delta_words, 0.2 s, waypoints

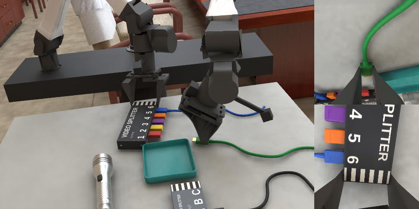R -91 493 940, -4 98 -18, -99 -1 15, 70. L 58 496 748, -49 87 10, -19 0 -98, 19. Camera 513, -5 47 88, 99 11 0

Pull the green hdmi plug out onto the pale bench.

R right 0 tipaway 0 close 10 L close 5
